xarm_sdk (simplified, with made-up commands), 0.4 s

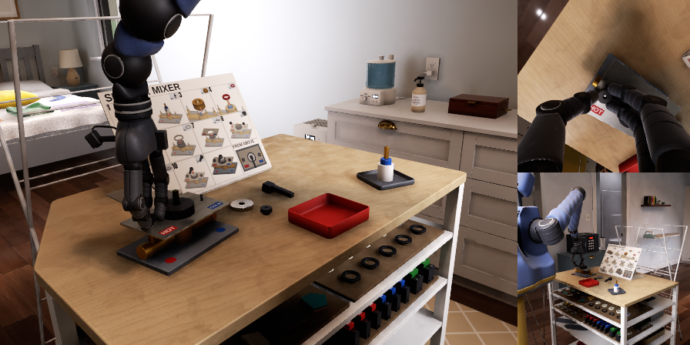R 789 182 93, 2 -3 -100, 44 -90 3, 12, tips 0 -19 176, 15 16 178, -15 14 178. Camera 233 694 420, 50 -80 -33, -85 -52 -4
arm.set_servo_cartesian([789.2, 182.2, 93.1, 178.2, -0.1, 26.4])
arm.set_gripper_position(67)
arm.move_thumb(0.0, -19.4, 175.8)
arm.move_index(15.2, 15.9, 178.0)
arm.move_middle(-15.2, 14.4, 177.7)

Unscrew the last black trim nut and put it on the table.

arm.set_servo_cartesian([788.5, 182.7, 93.6, 178.3, -0.2, 42.5])
arm.set_gripper_position(0)
arm.move_thumb(0.0, -7.6, 171.3)
arm.move_index(15.2, 4.6, 173.7)
arm.move_middle(-15.2, 4.9, 173.4)
